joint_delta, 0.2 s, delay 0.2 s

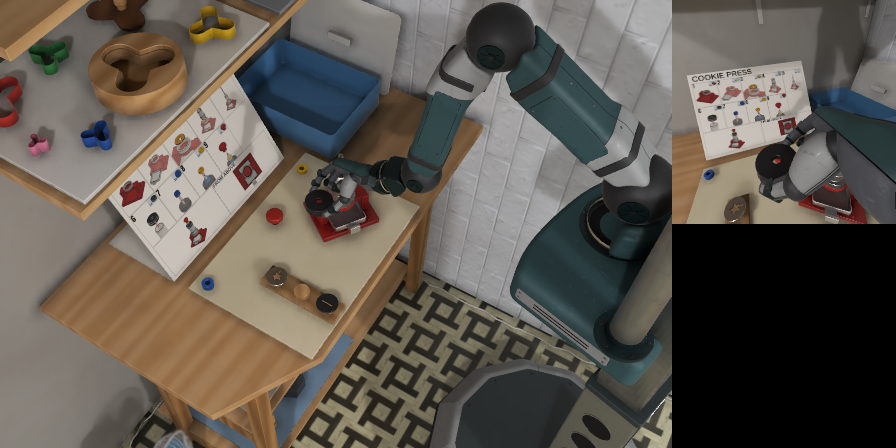R joints -22 45 126 -47 59, 553 241 208, 26 66 -70, 93 -36 0, 34, tips 15 12 124, 15 78 125, 7 45 63. Torso joints 791. Base. Camera -164 872 1426, 43 -40 -81, -69 -72 -1

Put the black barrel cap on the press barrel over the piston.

R597449504548499485t501515498i501487498m500499501 B500500500
